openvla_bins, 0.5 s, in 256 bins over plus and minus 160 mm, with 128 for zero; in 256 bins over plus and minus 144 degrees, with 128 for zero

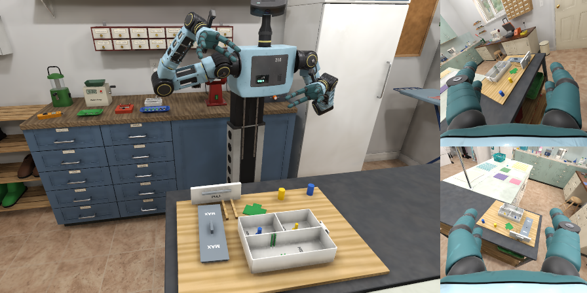R -4 -315 849, 41 71 -57, -86 9 -50, 112, tips 19 -66 131, 19 66 131, -19 66 131, -19 -66 131. L 331 -189 1014, -69 45 -57, -63 3 78, 112, tips 19 66 131, 19 -66 131, -19 -66 131, -19 66 131. Base. Camera 571, 0 -89 -45

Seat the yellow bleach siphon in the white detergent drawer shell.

130 132 124 128 128 128 255 128 128 128 128 128 128 128 128 128 128 128 128 130 131 124 128 128 128 255 128 128 128 128 128 128 128 128 128 128 128 128 216 121 122
